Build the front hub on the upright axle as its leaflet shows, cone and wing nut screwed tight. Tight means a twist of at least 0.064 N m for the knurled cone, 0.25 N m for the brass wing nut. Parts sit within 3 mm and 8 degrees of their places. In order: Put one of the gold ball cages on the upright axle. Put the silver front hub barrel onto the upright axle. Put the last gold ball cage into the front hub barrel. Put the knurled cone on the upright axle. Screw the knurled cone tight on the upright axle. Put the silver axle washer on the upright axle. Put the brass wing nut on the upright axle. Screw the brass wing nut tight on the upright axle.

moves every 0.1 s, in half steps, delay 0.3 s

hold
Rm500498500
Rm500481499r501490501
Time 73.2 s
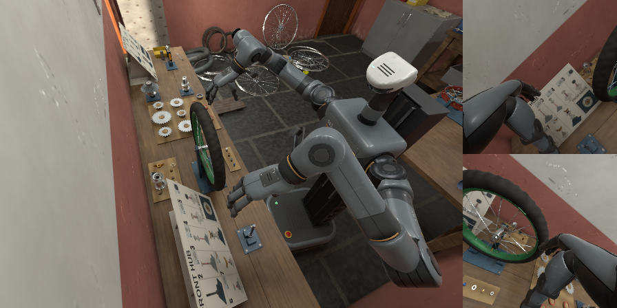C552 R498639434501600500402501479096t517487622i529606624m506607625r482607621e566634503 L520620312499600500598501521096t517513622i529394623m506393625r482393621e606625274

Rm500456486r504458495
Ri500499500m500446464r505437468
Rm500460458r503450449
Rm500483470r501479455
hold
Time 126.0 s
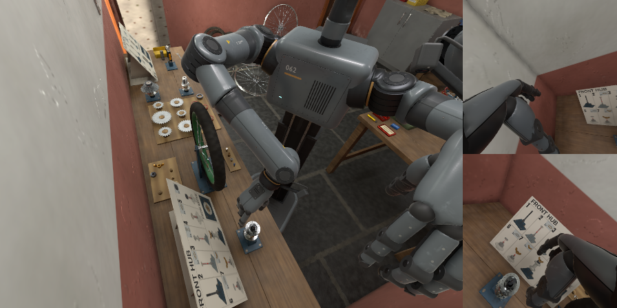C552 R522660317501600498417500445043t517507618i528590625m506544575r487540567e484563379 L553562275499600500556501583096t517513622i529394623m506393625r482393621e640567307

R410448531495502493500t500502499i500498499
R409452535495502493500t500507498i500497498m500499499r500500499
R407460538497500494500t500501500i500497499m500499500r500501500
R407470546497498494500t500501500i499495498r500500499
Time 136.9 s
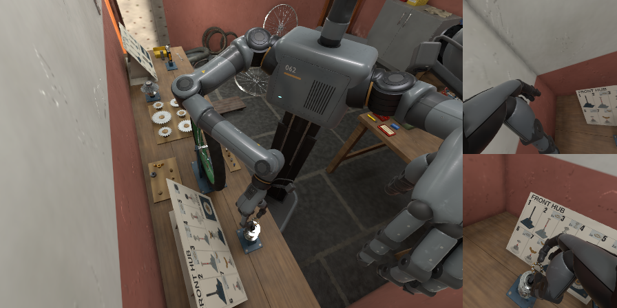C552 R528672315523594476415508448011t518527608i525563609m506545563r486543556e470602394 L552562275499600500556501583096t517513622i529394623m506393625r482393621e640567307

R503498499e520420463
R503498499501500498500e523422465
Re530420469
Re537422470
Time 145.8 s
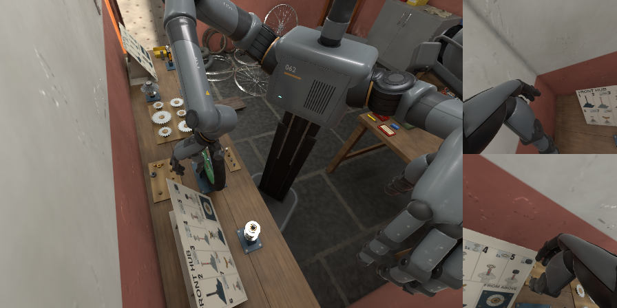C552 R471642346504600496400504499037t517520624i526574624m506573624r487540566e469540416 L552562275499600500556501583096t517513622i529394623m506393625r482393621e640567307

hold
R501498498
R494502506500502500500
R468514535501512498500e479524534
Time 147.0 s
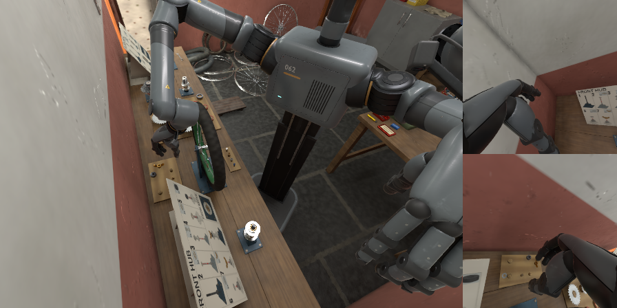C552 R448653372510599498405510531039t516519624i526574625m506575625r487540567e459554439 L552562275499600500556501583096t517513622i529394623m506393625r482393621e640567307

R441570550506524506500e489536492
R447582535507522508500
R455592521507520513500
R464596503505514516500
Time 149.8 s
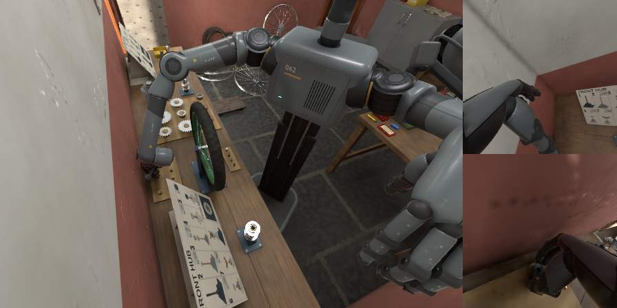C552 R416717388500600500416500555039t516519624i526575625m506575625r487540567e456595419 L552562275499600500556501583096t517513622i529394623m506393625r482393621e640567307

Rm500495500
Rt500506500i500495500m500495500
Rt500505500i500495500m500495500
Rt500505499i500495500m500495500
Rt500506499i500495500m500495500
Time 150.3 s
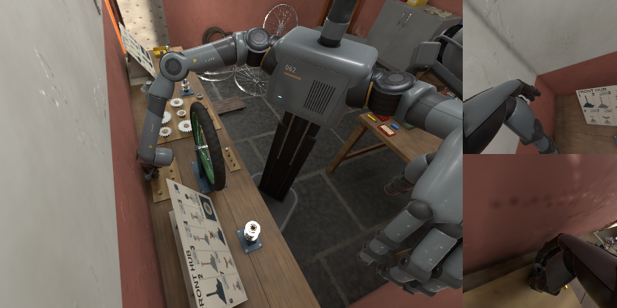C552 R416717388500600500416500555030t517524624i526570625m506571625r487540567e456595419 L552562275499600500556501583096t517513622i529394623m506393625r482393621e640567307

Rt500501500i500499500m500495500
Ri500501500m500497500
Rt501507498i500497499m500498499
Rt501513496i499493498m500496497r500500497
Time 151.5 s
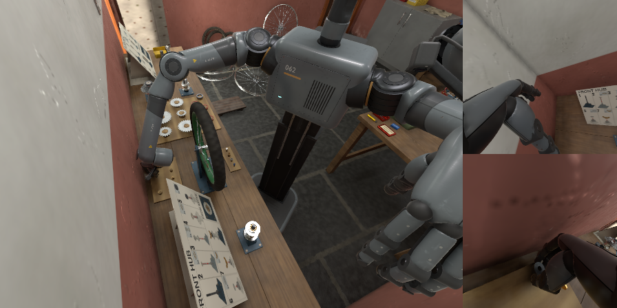C552 R416717388500600500416500555019t517529623i525565625m506564624r487540562e456595419 L552562275499600500556501583096t517513622i529394623m506393625r482393621e640567307

R502472501
R508456498498500504500r500501499
R515442492497498505500
R523422492497498505500t502511497i499493498m500494498r500501499e492436519
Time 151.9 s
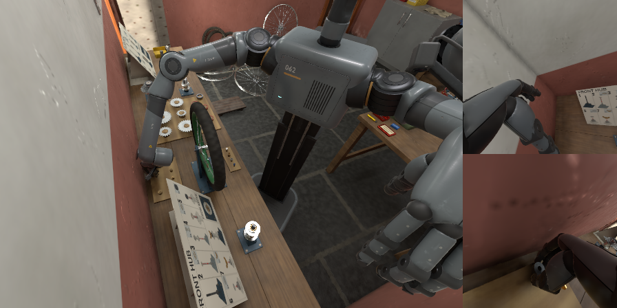C552 R416716388500600500416500555019t517529623i525565625m506564624r487541558e456594420 L552562275499600500556501583096t517513622i529394623m506393625r482393621e640567307

R526408494497500505500t502513497i499492498r500501499e496428525
R528400499496506503500t502515496m500493497
R531398505499512497500i499491498
R536400497501510494500
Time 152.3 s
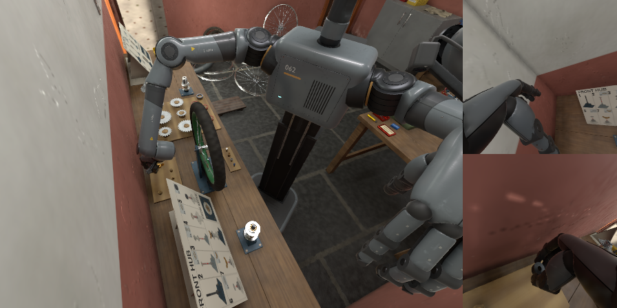C552 R418703387497600498416498554019t517529623i525565625m506563624r487542557e454583423 L552562275499600500556501583096t517513622i529394623m506393625r482393621e640567307

R543408482500504491500
R551416464500494491500
R557424449502488492500
R560432439504484493500e507470483
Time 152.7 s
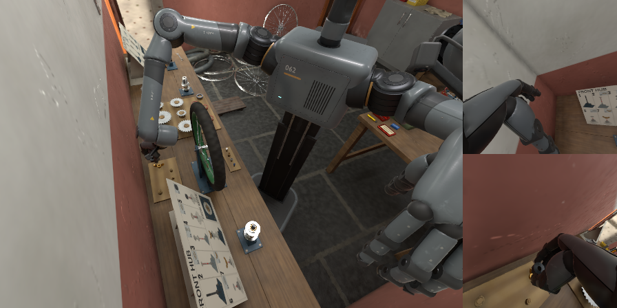C552 R425681386497600497419499559018t517529623i525565625m506563624r486543556e455569433 L552562275499600500556501583096t517513622i529394623m506393625r482393621e640567307

R560436435504480493500e508472472
R559440432501478494500e508474472
R559442432501476494500
R562446431500476496500
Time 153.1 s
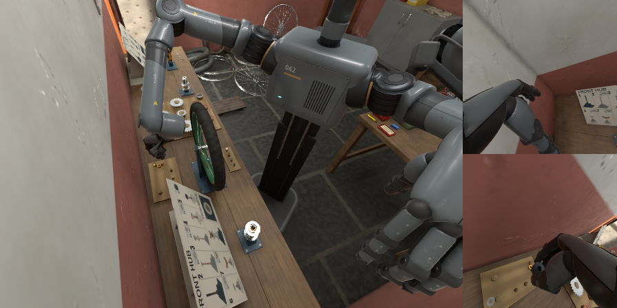C552 R437664376502600497415503552018t517529623i525565625m506563624r486543556e456561435 L552562275499600500556501583096t517513622i529394623m506393625r482393621e640567307

R565450430500476496500
R567456430500472496500
R572462430497470496500
R578472431497470496500e519484449
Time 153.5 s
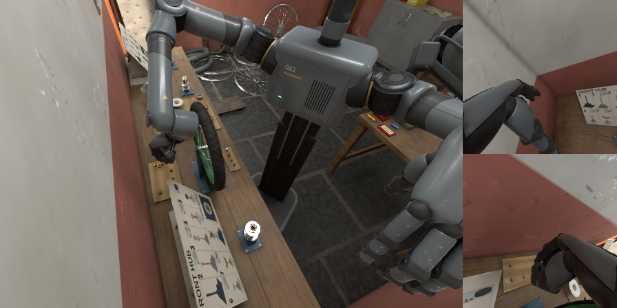C552 R451651361507600499407507537018t517529623i525565625m506563624r486543556e458556428 L552562275499600500556501583096t517513622i529394623m506393625r482393621e640567307

R581482434498468499500
R586492437498464499500
R589502441496464500500
R587516447496464500500
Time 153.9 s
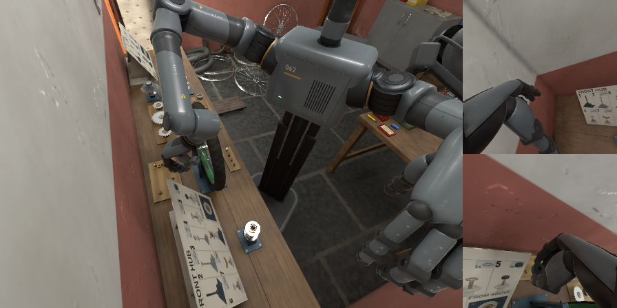C552 R467643346510600500402509516018t517529623i525565625m506563624r486543556e462553417 L552562275499600500556501583096t517513622i529394623m506393625r482393621e640567307

R586526453497464501500
R586534458496464503500e534508437
R586540462495466504500
R587546465495466504500
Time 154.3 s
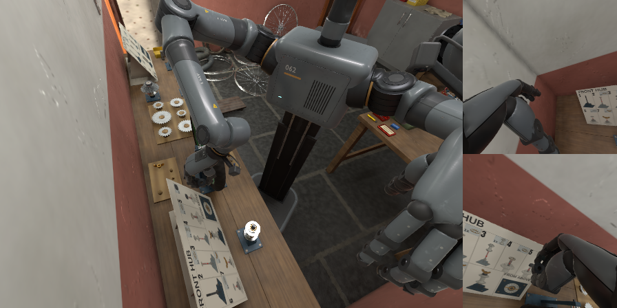C552 R486643333509600501401509488018t517529623i525565625m506563624r486543556e467553404 L552562275499600500556501583096t517513622i529394623m506393625r482393621e640567307

R587550465496466503500
R586554467498466504500
R585556468497468505500
R575556470497474505500
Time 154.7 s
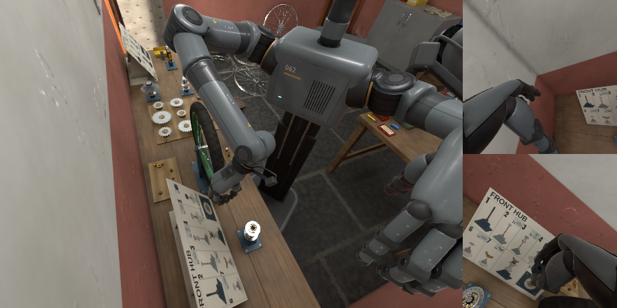C552 R505652324506600501408506462018t517529623i525565625m506563624r486543556e475556390 L552562275499600500556501583096t517513622i529394623m506393625r482393621e640567307

R563556475498482504500
R538550484498496504500
R514544494498510504500
R501524498
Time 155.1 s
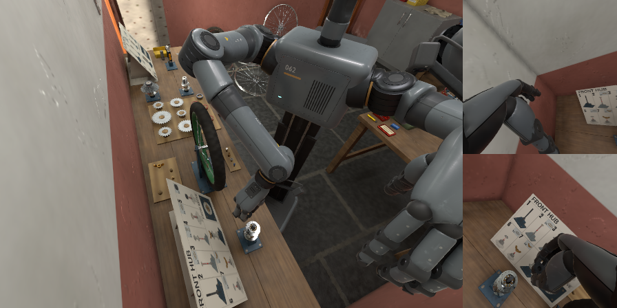C552 R524664317502600501419503441018t517529623i525565625m506563624r486543556e486564377 L552562275499600500556501583096t517513622i529394623m506393625r482393621e640567307

hold
hold
hold
R500500500
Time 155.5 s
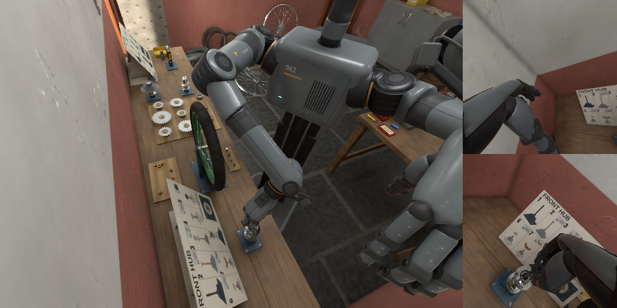C552 R529673315500600501418500443018t517529623i525565625m506563624r486543556e492572372 L552562275499600500556501583096t517513622i529394623m506393625r482393621e640567307

hold
hold
hold
hold
R502508501
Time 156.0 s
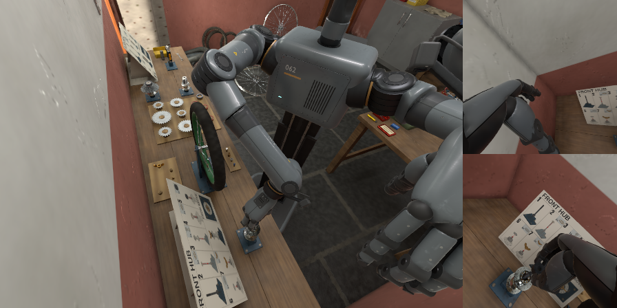C552 R529673315500600500418500443018t517529623i525565625m506563624r486543556e492572372 L552562275499600500556501583096t517513622i529394623m506393625r482393621e640567307

R502516501
R502518501
R502516501
R499512502
R497508501
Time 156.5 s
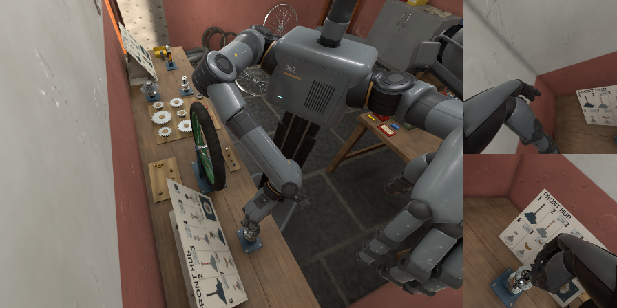C552 R529675315500600500418500443018t517529623i525565625m506563624r486543556e493573371 L552562275499600500556501583096t517513622i529394623m506393625r482393621e640567307

R497506501
R497506501
R497508501
R500510500
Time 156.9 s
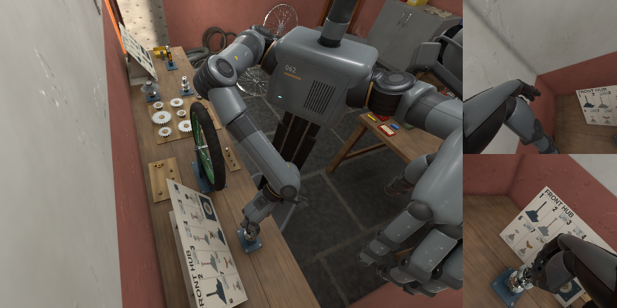C552 R529678315500600500418500443018t517529623i525565625m506563624r486543556e493575371 L552562275499600500556501583096t517513622i529394623m506393625r482393621e640567307

R500510500
hold
hold
Rm500494498
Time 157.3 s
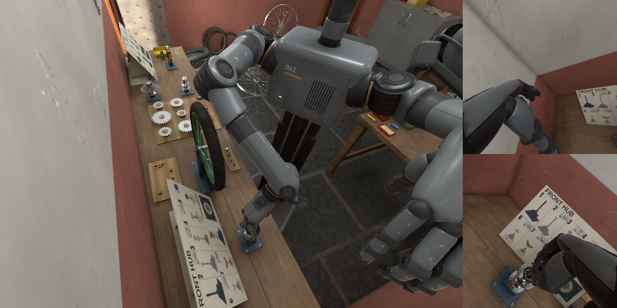C552 R529679315500600500418500443018t516529623i525564625m506563624r486543556e493575371 L552562275499600500556501583096t517513622i529394623m506393625r482393621e640567307

R500506500
R500500500
R500494500
R500494500
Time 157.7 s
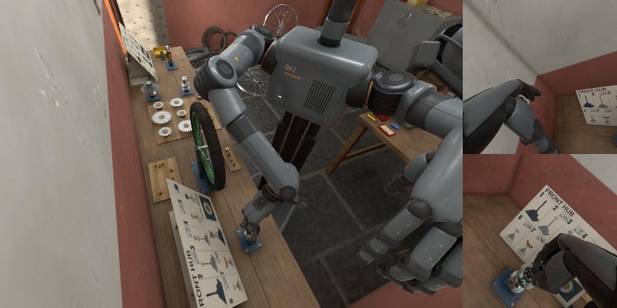C552 R529679315500600500418500443018t516529623i525564625m506563624r486543556e493575371 L552562275499600500556501583096t517513622i529394623m506393625r482393621e640567307

hold
hold
hold
hold
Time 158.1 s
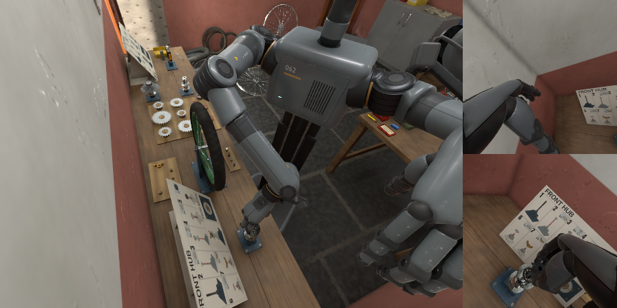C552 R529679315500600500418500443018t516529623i525565625m506563624r486543556e493575371 L552562275499600500556501583096t517513622i529394623m506393625r482393621e640567307

R501502498
R502504496
R499504497
R497504501
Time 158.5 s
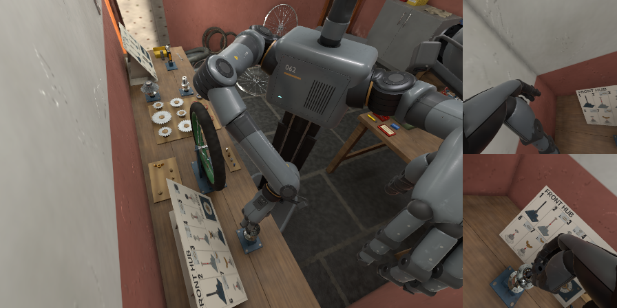C552 R529678315500600500418500443018t516529623i525565625m506563624r486543556e493575371 L552562275499600500556501583096t517513622i529394623m506393625r482393621e640567307

R497508501
R497510501
R497510501
hold
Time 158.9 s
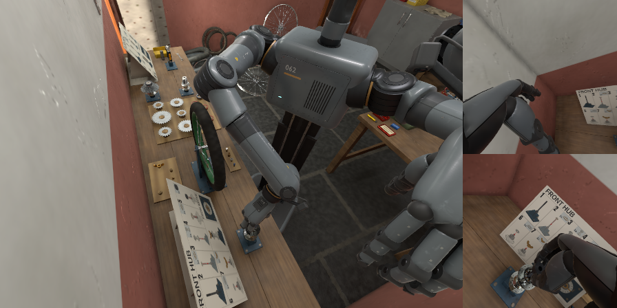C552 R529679315500600500418500443018t516529623i525565625m506563624r486543556e493575371 L552562275499600500556501583096t517513622i529394623m506393625r482393621e640567307

hold
hold
R497506501
R497514501
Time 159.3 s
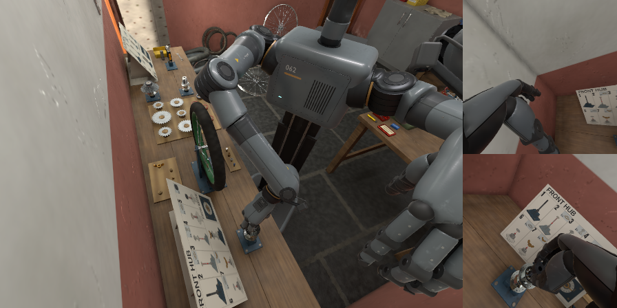C552 R529680315500600500418500443018t517529623i525564625m506563624r486543556e494576370 L552562275499600500556501583096t517513622i529394623m506393625r482393621e640567307

R496522500
R496526500
R497520501
R496514500500508500500
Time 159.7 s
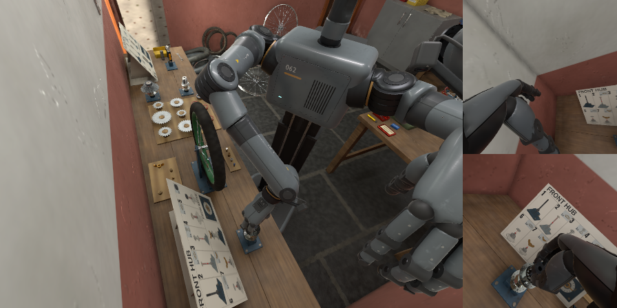C552 R529682315500600500418500443018t517529623i525564625m506563624r486543556e494577370 L552562275499600500556501583096t517513622i529394623m506393625r482393621e640567307

R496508500500548500500m500496499
R496508500500588500500
R496508500500606500500
R496508500501602498500
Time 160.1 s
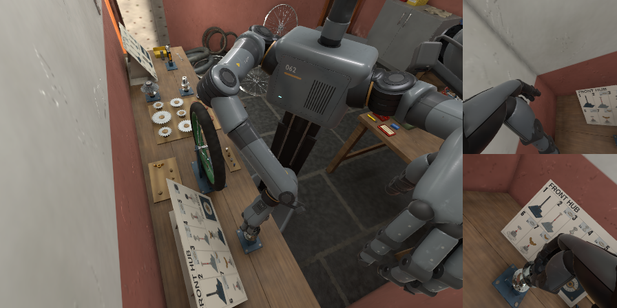C552 R529685315500600500417500444018t517528624i525563625m506562623r486543556e495580370 L552562275499600500556501583096t517513622i529394623m506393625r482393621e640567307

R495508502501564498500
R495508502500524500500
Rm500497500
hold
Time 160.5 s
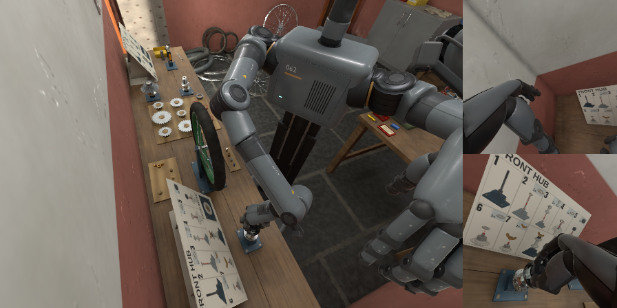C552 R529685314500600500401500512018t516528624i525563624m506562623r486543556e504591367 L553562275499600500556501583096t517513622i529394623m506393625r482393621e640567307

hold
Rt503513497i500495499m500498501
Rt501504499i500498499m500499500
Rt500499500i500501500m500501500
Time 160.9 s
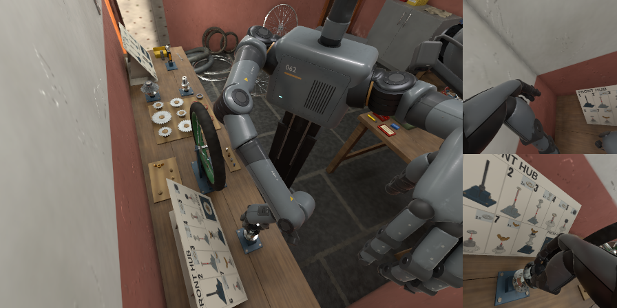C552 R529685314500600500403500523018t516528624i525562624m506562623r486543556e505593367 L553562275499600500556501583096t517513622i529394623m506393625r482393621e640567307

Rt500499500i500502500m500502500
Rt500499500i500503501m500503501
Rt500499500i500503500m500504501
R499506502t500496500i501506500m500509502r500499502
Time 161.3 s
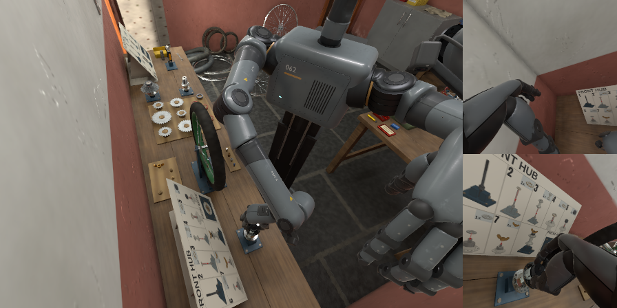C552 R529685315500600500403500523021t516525624i525563624m506561622r486543556e505593367 L552562275499600500556501583096t517513622i529394623m506393625r482393621e640567307

Rt501491499i501511500m500517502r500499505
Rt501488499i501512500m500522502r500498506
Rt501493500m500522503r500498506
Rt500498500m500506501r500499505
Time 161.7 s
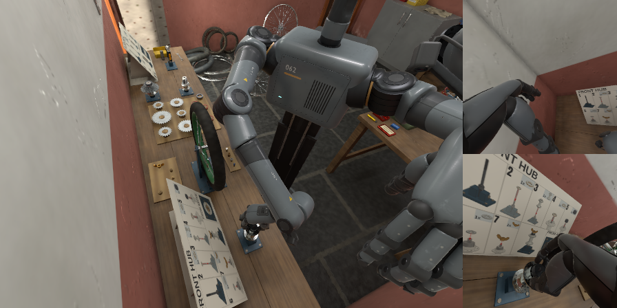C552 R529686315500600500403500523028t516522624i525568625m506564622r487542558e505593367 L552562275499600500556501583096t517513622i529394623m506393625r482393621e640567307

Rt500501500m500497500
R500498500m500494500r500500502
R491492504t500501500
R479486505
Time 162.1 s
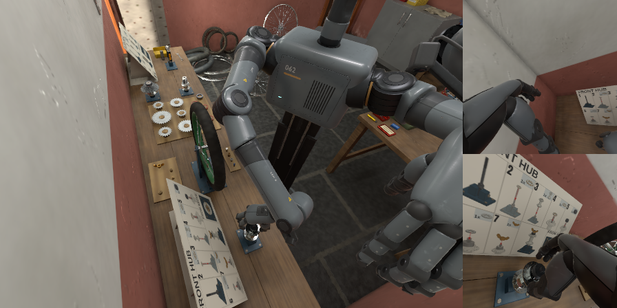C552 R528686315500600500403500523052t517513623i526579625m506584625r487540565e505593367 L552562275499600500556501583096t517513622i529394623m506393625r482393621e640567307

R469488490
R464496478
R457498491
R456500515t501506500
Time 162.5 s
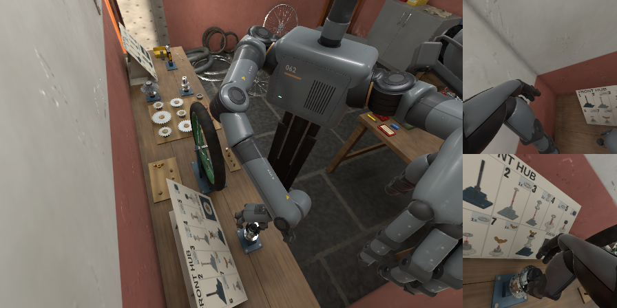C552 R526684315500600500403500522049t516513623i526579625m506579625r487540566e503591367 L552562275499600500556501583096t517513622i529394623m506393625r482393621e640567307

R473502538t499508500
R498502554t496508500
R530502546t493504500
R549500519t494498500
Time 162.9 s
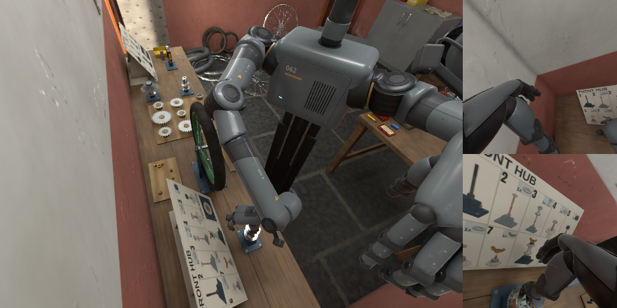C552 R518684314500600500403500523051t521512624i526579625m506579625r487540566e499590368 L553562274499600500556501583096t517513622i529394623m506393625r482393621e640567307

R549500485t497496500
R531502462t499495500
R500502453t502495500
R469500461t503497500
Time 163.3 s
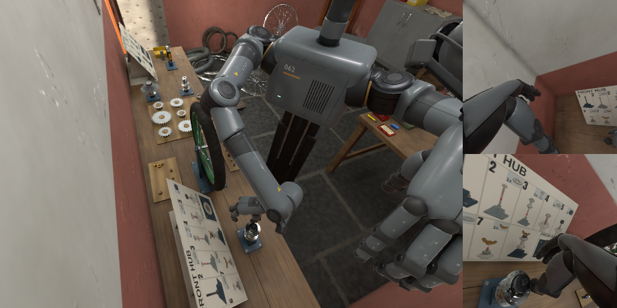C552 R523684321500600500403500523043t515520623i526579625m506579625r487540566e497589369 L552561276499600500557501582096t517513622i529394623m506393625r482393621e640567307

R454500489t504500500
R451500515t503503500
R470500538t501506500
R496500550t497507500
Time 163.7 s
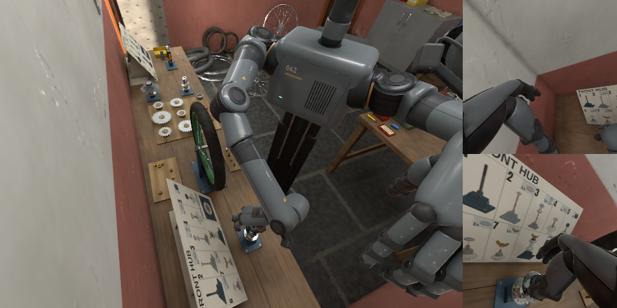C552 R523684312500600500403500522052t515511623i526579625m506579625r487540566e503591367 L553562274499600500556501583096t517513622i529394623m506393625r482393621e640567307

R526502544
R546502525t493498500
R549500492t495494501
R537500465t497492501
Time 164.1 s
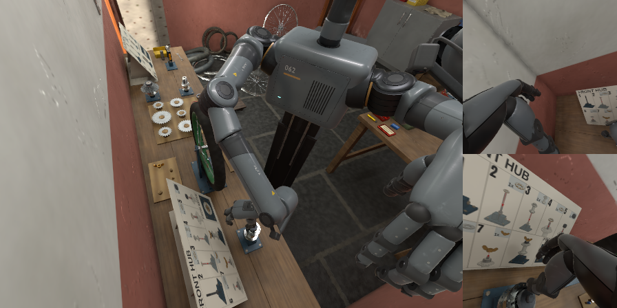C552 R517684319500600500403500523043t520520623i526579625m506579625r487540566e495589370 L552562275499600500556500583096t517513622i529394623m506393625r482393621e640567307

R508502455t500493501 L503502495
R477502458t503496500
R457500484t504499500
R451500510t504502500
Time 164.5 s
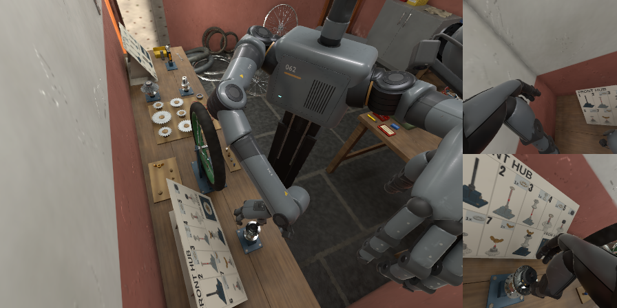C552 R526684316500600500403500522048t512514624i526579625m506579625r487540566e501590368 L553562275499600500556501583096t517513622i529394623m506393625r482393621e640567307

R468500535t502505500
R490500552t498507499 L498498504
R522500548t495505499 L500498504
R546500529t493500499
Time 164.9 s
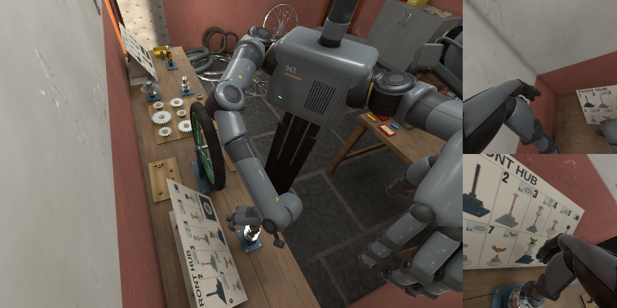C552 R518684313500600500403500523053t520509624i526579625m506579625r487540566e500590368 L552562274499600500556501583096t517513622i529394623m506393625r482393621e641567307

R551500498t495496500
R543500471t497493501
R516502454t500493501 L504502493
R484502453t503495501
